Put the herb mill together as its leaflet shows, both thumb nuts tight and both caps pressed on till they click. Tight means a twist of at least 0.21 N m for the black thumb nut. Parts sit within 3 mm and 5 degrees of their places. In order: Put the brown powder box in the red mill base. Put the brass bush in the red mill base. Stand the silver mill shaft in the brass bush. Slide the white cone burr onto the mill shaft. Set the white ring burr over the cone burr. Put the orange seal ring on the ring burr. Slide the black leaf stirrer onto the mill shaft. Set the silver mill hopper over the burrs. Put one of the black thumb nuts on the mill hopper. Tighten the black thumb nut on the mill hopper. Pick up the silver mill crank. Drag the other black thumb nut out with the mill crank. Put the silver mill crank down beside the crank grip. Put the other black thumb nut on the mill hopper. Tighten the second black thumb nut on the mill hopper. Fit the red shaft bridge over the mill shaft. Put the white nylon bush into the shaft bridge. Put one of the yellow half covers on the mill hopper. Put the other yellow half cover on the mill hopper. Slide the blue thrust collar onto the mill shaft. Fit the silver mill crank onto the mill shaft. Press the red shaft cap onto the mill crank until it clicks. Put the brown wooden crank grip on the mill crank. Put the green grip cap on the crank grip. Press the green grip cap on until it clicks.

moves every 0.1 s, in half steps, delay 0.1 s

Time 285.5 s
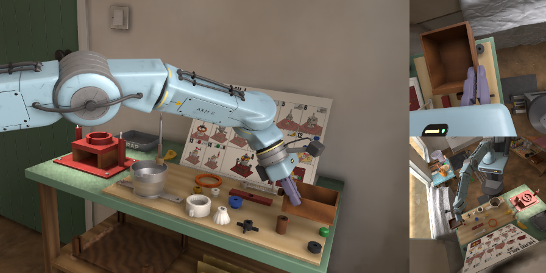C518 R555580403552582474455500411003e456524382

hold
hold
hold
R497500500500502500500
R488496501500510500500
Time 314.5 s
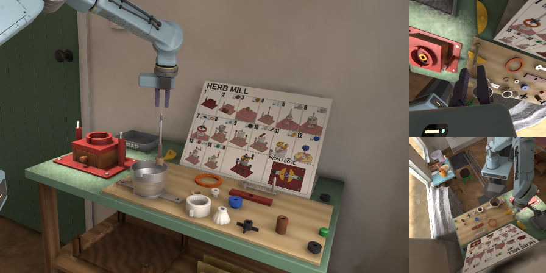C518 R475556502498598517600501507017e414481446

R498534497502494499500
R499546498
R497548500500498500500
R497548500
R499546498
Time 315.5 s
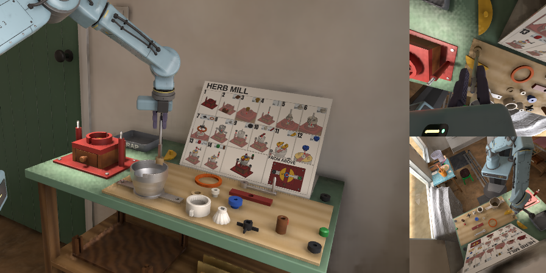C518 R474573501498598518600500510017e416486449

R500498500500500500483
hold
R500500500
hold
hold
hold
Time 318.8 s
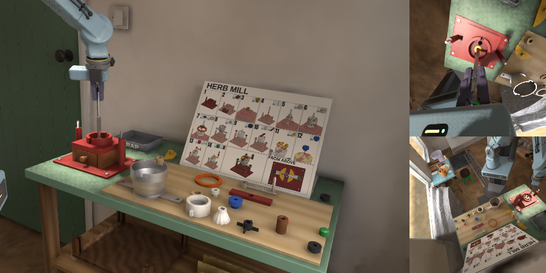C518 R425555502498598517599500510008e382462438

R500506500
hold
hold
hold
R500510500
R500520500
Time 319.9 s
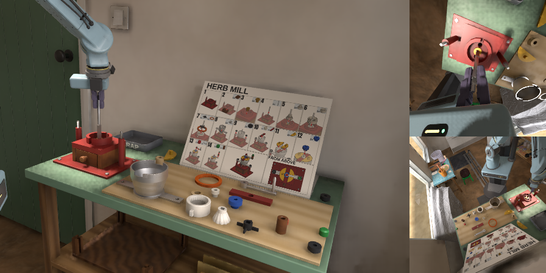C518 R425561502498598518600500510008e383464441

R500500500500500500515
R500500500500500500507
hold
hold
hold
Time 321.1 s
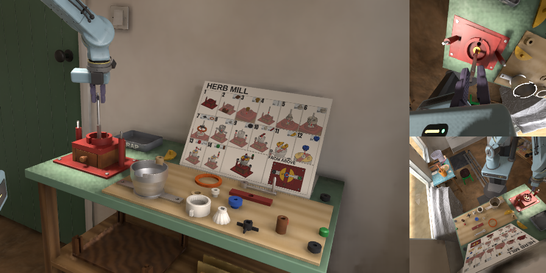C518 R426555502498598518599500510015e383463439

R522444482503502500500
R541464465504502502500
R560488447507504503500
R572506436510504500500
R577516432510504500500
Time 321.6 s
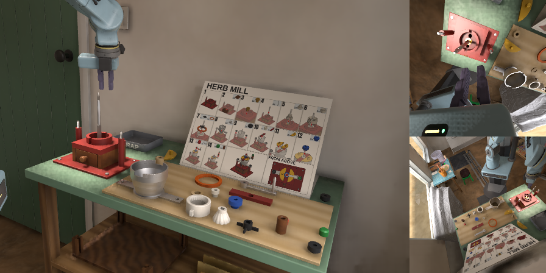C518 R436545493498598522600501508015e386457430

R577520432510504500514
R576524435510506500500
R575526433510506500500
R574528434510504500500
R575528433510504500500
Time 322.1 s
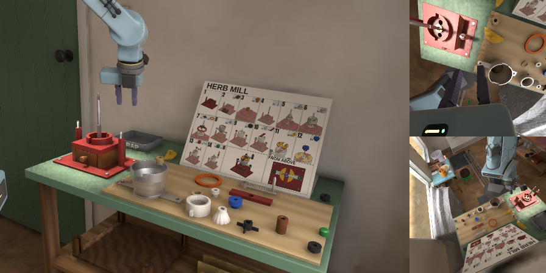C518 R457551475499595531600500503029e399456423

R576532435510504500500
R575534436510504500500
R573536437510506500500
R572538436510506500500
R572540436509504499500
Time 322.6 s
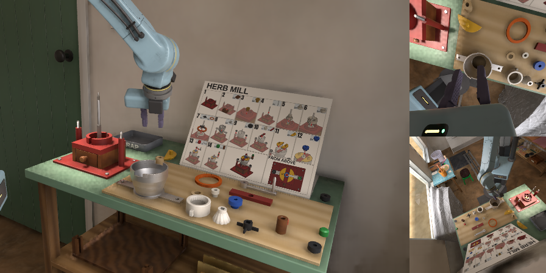C518 R478560457500592540600500499029e417460417

R573540437509504499500
R571542438510504500500
R570544437510504500500
R569548438509504499500
R568548441509504499500
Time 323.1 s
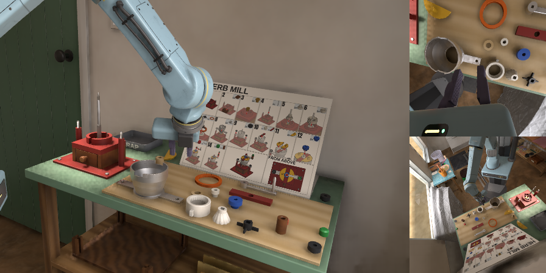C518 R498572439502588548600500495029e436469408

R568550441509506499500
R568550441509506499500
R565550443509504499500
R559548448507504500500
R545538460507502500500
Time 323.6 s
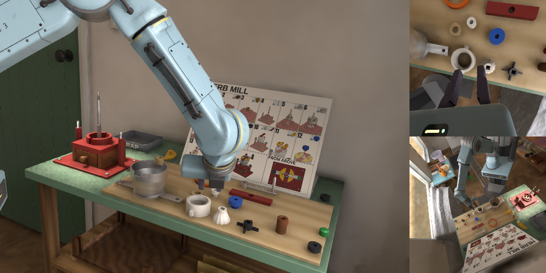C518 R515585424505584555600500491029e454484398

R528524474504502499500
R513512488
hold
hold
hold
R501506512
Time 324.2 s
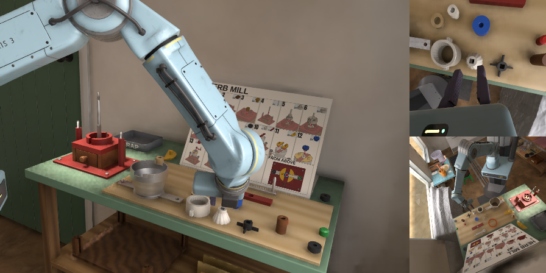C518 R522591418506582557599500489029e460492393

R502514520
R504524522
R503526518
R500522510
R498514504
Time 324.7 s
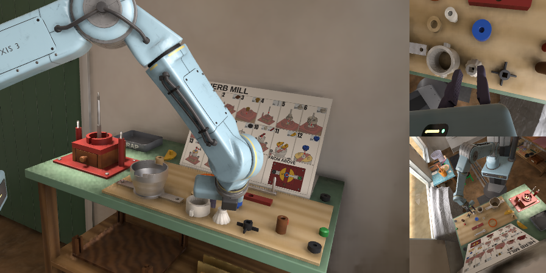C518 R522595422506582557599501489029e461495395

R497506500
hold
hold
R500500500500500500471
hold
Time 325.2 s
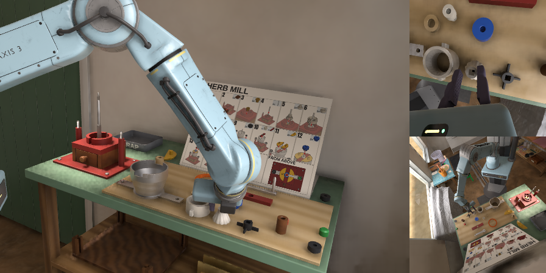C518 R522597423506582557599500489029e462496395

hold
hold
hold
hold
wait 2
R500480500
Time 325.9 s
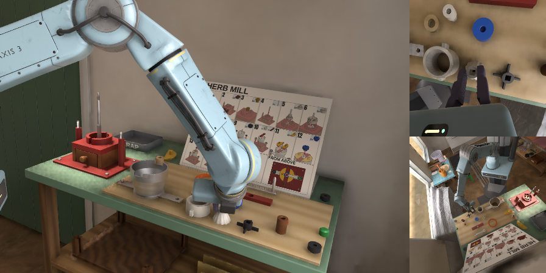C518 R522597423506582557599500489020e462496395

R494458505500498500500
R474442522500488500500
R454436538500478500500
R437434553500470500500
R428438557500466500500
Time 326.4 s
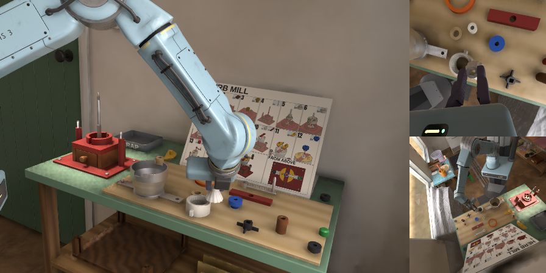C518 R515584429500582557600500501020e456488397

R426442561501464502500
R424442562501462502500
R423444563500462500500
R423446563500462500500
R421448565498462501500
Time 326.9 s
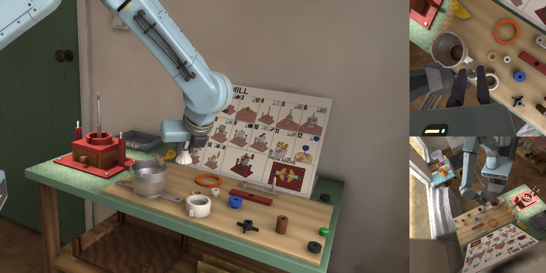C518 R494568445480582554594500535020e444475403

R423450563498462501500
R421452565501462502500
R423456563501462502500
R423458563500462500500
R423458563500462500500
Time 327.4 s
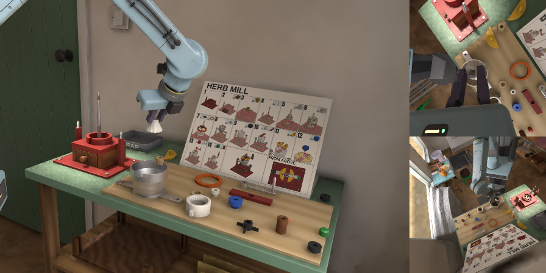C518 R473555463462582543576500565020e433467409

R423462563500462500500
R423464563500462500500
R421468562500462500500
R423470561500462500500
R423472563500462500500
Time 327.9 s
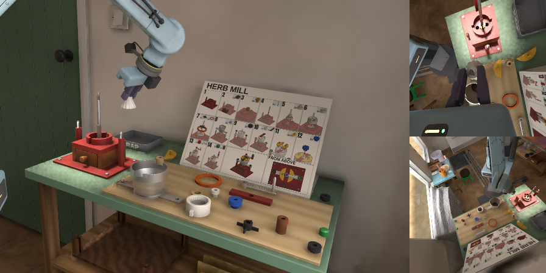C518 R451545480450582527547500588020e425464416

R424476562498462501500
R427480560498464501500
R434482555501466502500
R449486542501474502500
R467492526500484500500
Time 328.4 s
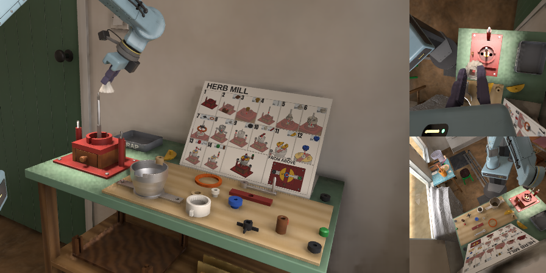C518 R431539496443582508515500599020e420467427

R484496512500492500500
R495500504
hold
hold
R488500514
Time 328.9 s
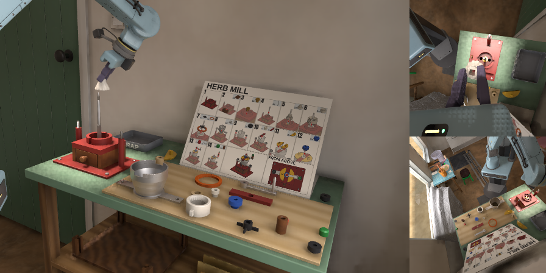C518 R428538499443582505510501600020e419469430

R477502526
R477514529502500499500
R484524522
R491528511
R497530502
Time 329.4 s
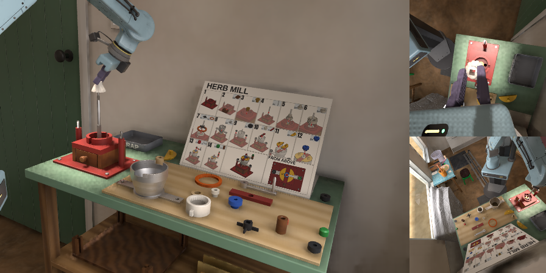C518 R424542504443582506510500600020e417471433

R502544499
R500558500e506518518
R498566501e505522521
R497568500
R502564499
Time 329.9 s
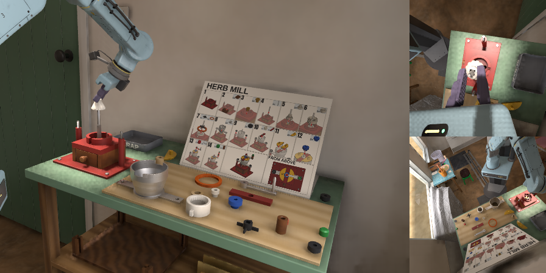C518 R423557505443582506510500600020e419475437

R502556499
R500540500
R500528500
R500530500
R500538500
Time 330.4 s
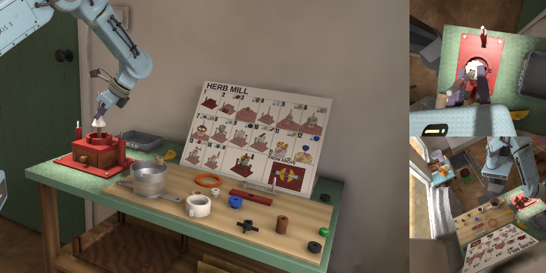C518 R423569504443582506510500599020e421481441

R500540500
R500538500
R500532500
R500520500
R500508500
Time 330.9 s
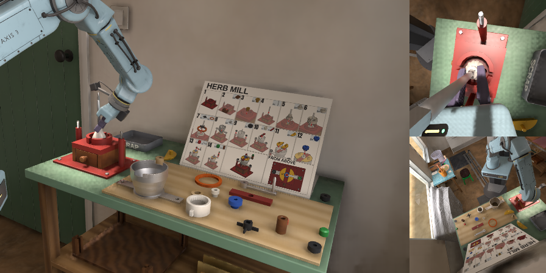C518 R423579504443582506510500599020e424486444

R500504500
hold
hold
R500504500500500500514
R500504500500500500505
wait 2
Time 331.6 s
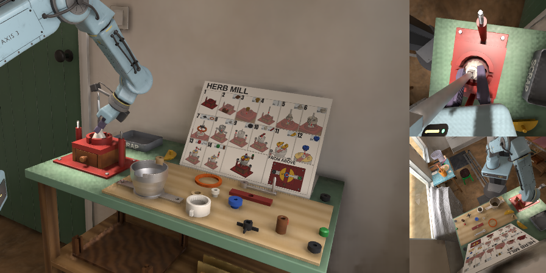C518 R423579505443582506510500599025e424487444

hold
hold
R500502500
R502498503
R514482502
R526466496500502500500
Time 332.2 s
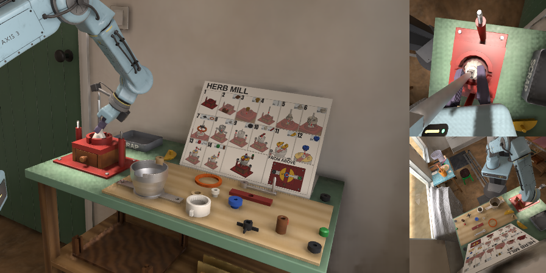C518 R424579505443582506510500599025e424487444

R545460480500510500500
R557464466501520502500
R565476450500528503500
R565490440500534503500
R569496438501538502500
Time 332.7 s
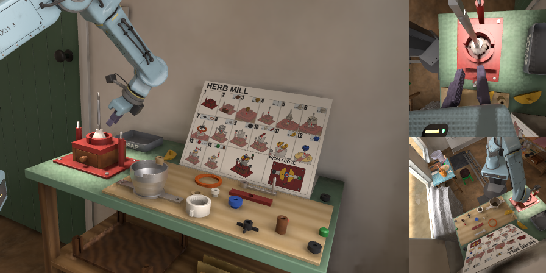C518 R436571498444581514524500597025e428481436

R569498435501540502540
R567504436501538502540
R570506437501538502540
R570508437501538502533
R570510437501538502500
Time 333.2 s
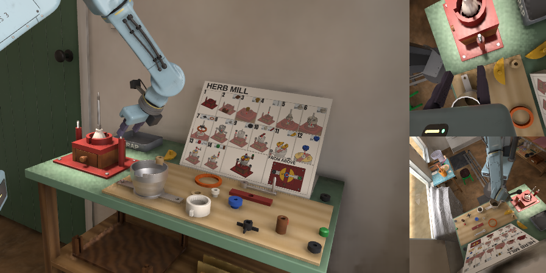C518 R457571479452580536560500580054e434476422

R569510438501538502500
R569510438501538502500
R572514436501538502500
R572516436501538502500
R570516437503538500500
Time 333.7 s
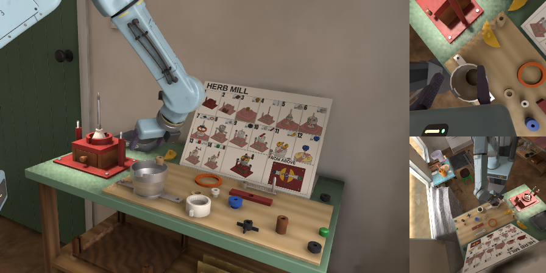C518 R475574463465579551583500556068e441475411

R569516435503538500500
R571520434503536500500
R572522436503538500500
R572524436503538500500
R569528435500538500500
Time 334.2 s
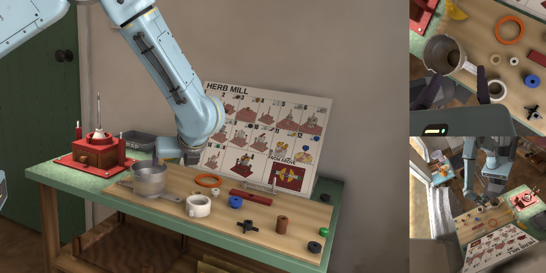C518 R496579443487577562598500520068e449479401

R569534438500536500500
R561538444502532499500
R546536457502524499500
R527528476502514499500
R512516489
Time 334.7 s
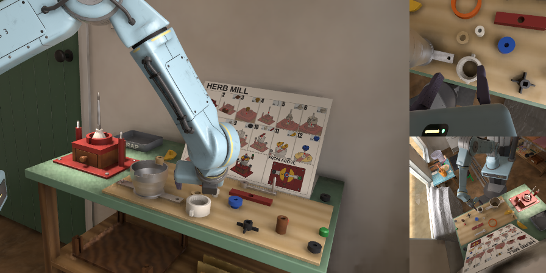C518 R512589429505577564600500491068e456486393

R503504498500502500500
hold
hold
R501510504
R501520512
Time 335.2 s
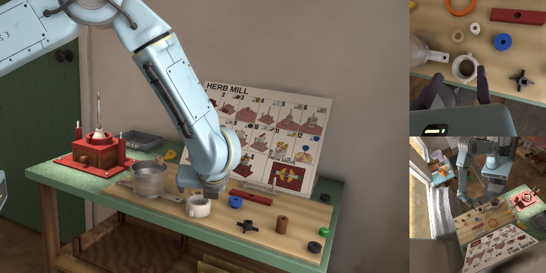C518 R513590428507576564599500490068e457488392

R502528513500502500500
R501528509
R498522504
R496514501
hold
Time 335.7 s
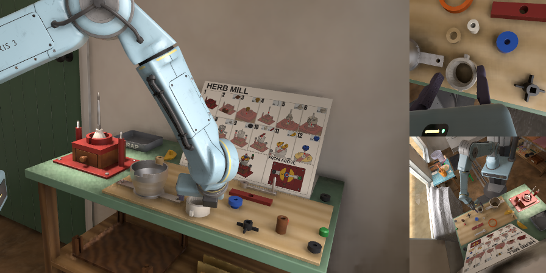C518 R513597431507576564599500489068e460492394

hold
R498500501500500500460
R498500501500500500460
R500500500500500500460
R500500500500500500460
R500500500500500500490
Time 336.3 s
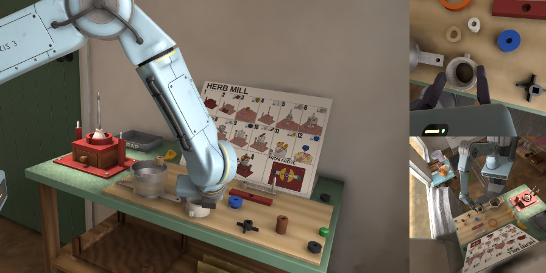C518 R512597430507577564599500489060e460492394

R500500500500500500490
R500500500500500500490
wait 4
R500482500
R497460502
R485440513
R470430527
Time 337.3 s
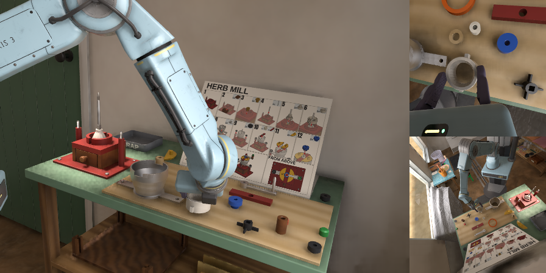C518 R512594431507576564599500489059e458489394

R454428538
R440434551
R435442554
R432444556
R431448558
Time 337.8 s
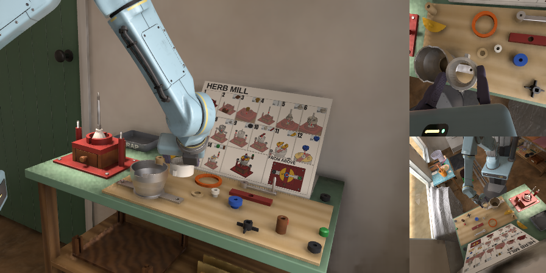C518 R501577440507577564599500489059e444473399

R430450560
R430450560
R432450559500498500500
R432454559
R427454560
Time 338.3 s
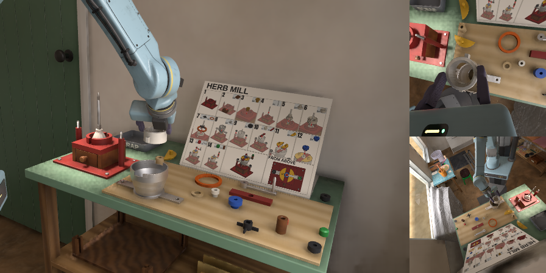C518 R480561458507577564599500489059e426460404

R426454561
R430456560501500502500
R430460560
R426460561
R426462561
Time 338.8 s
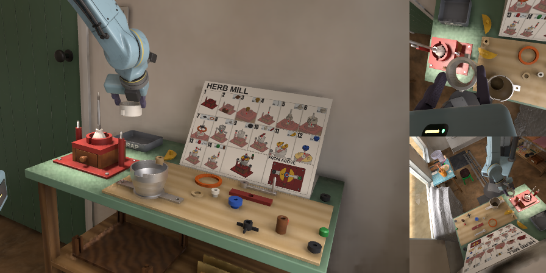C518 R460549475507576564599501489059e410453407

R427466563500498500500
R429468562
R435472557
R449480542
R466488527
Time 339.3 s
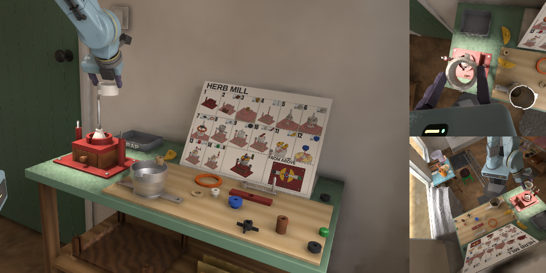C518 R441540492506576564599500490059e398449409

R485494513
hold
R500500500
hold
R497498502
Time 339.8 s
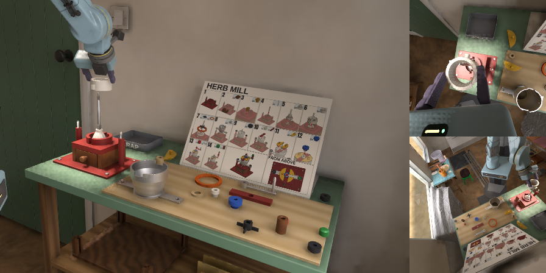C518 R436539496506576564599500490059e395449410

R489500515
R479502530
R479514530
R486526518500502500500
R493532507
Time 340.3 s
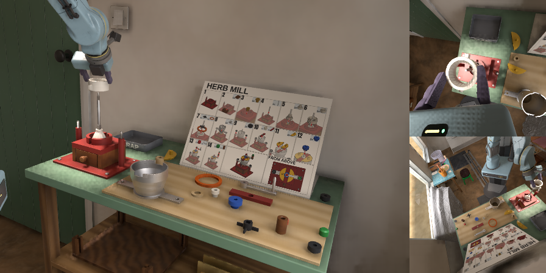C518 R432541501506576564599500490059e395450414

R497536502
R502548499
R500560500e530522528
R500568500e513526542
R498572501e503530555
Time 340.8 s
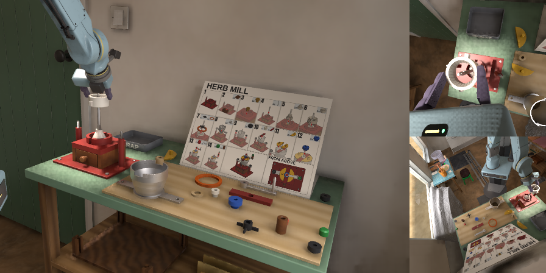C518 R432554502507577564599501489059e401454419

R501574502
R500574500502500499500
R499562498
R500544500
R502526499
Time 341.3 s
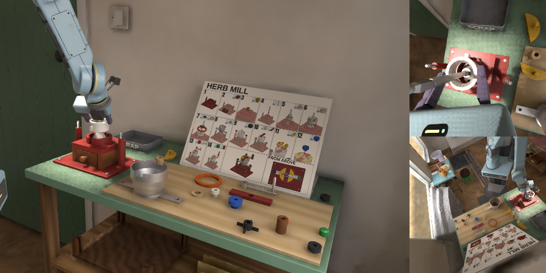C518 R431573502507576564599500489059e401464434

hold
hold
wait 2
R499502498
R498506497
R498510497
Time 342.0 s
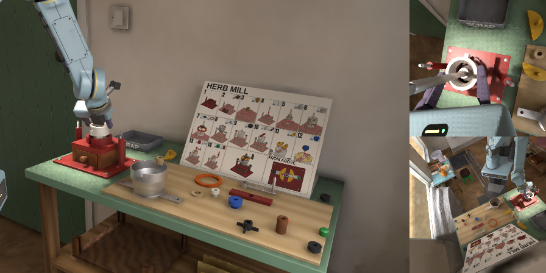C518 R432575502507576564599500489059e402466437

R499510498
R500506500
hold
hold
R500502500
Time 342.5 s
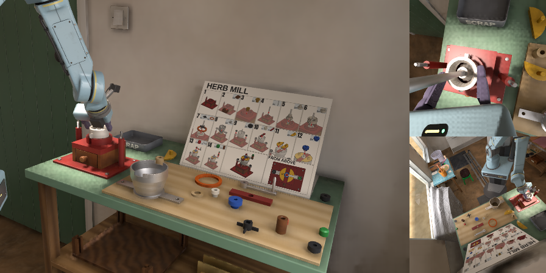C518 R431578501507576564599500489059e401467438

R500504500
R500504500
R500502500
hold
hold
R499508498
